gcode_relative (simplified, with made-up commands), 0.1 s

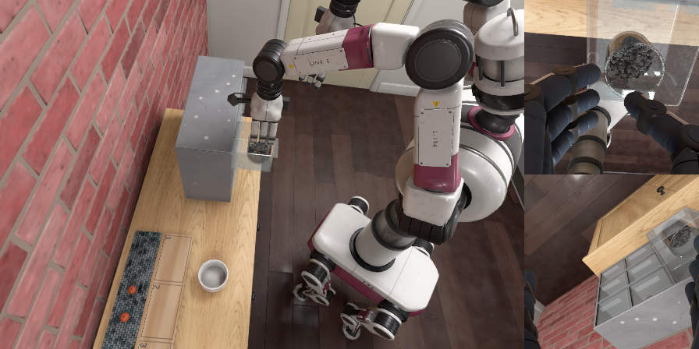R 458 48 501, 0 0 -100, 0 100 0, 126, tips 0 -75 145, 23 74 147, 0 74 147, -23 74 147. L 509 229 352, -1 0 -100, 54 -84 -1, 20, tips 0 20 145, 23 -18 147, 0 -18 147, -23 -18 147. Camera 217 742 1040, 26 -49 -84, -80 -59 9

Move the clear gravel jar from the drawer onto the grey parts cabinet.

T2 G91 G1 X0.1 Y0.1 Z-4.1 A0.0 B0.0 C0.0 S20.6
